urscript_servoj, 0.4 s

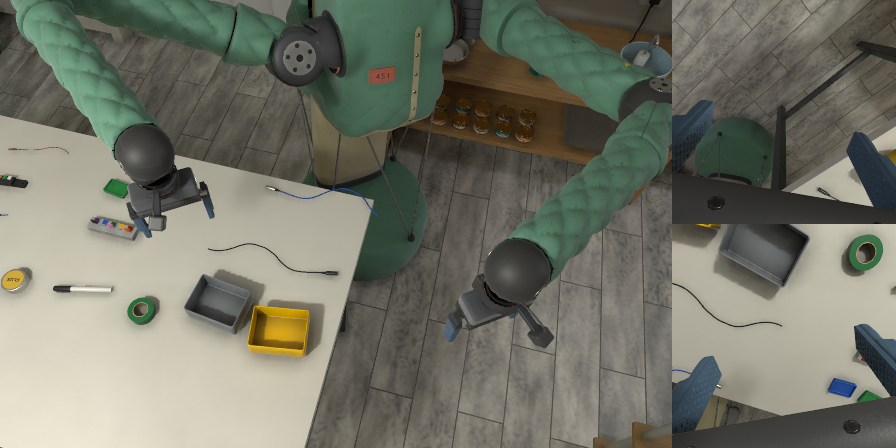R joints 34 122 -25 125 118 -85 18, 439 -596 259, 0 0 -100, 0 -100 0, 110. L joints 105 10 -88 77 103 -97 68, 819 -152 249, 0 0 -100, 0 -100 0, 110. Torso joints 522. Camera 1031 -504 1131, -47 18 -86, 35 94 0
servoj([0.5953, 2.1285, -0.4416, 2.1801, 2.0670, -1.4856, 0.3054]) # right
rq_move(0) # right
servoj([1.8263, 0.1707, -1.5343, 1.3372, 1.7947, -1.7009, 1.1870]) # left
rq_move(0) # left
set_torso([0.522])

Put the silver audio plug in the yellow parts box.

servoj([0.5950, 2.1154, -0.5076, 2.2129, 2.0170, -1.4260, 0.3192]) # right
servoj([1.8239, 0.1705, -1.5365, 1.3394, 1.7931, -1.6974, 1.1886]) # left
set_torso([0.560])
